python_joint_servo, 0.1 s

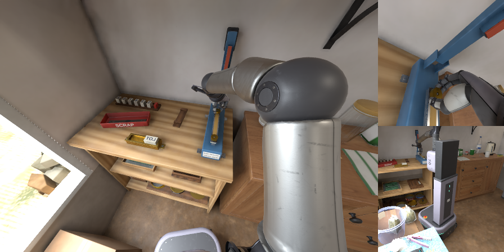R joints 144 2 6 83 -48 -51 87, 590 -207 896, 0 1 -100, 57 -82 -1, 20, tips 15 23 104, 20 55 105, 5 55 104, -8 36 47. Torso joints 608. Base. Head -7 46. Camera 131 -10 1283, 69 -8 -72, -12 -99 0
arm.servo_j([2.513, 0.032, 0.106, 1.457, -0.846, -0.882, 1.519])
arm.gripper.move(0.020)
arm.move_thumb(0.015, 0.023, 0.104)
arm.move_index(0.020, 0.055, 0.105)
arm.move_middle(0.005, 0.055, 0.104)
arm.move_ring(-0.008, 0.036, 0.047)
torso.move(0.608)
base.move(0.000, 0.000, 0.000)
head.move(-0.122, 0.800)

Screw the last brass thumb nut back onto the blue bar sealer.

arm.servo_j([2.331, -0.088, 0.043, 1.126, -0.642, -1.306, 1.845])
arm.gripper.move(0.005)
arm.move_thumb(0.015, 0.035, 0.101)
arm.move_index(0.019, 0.050, 0.103)
arm.move_middle(0.005, 0.050, 0.103)
arm.move_ring(-0.008, 0.036, 0.046)
head.move(-0.124, 0.799)
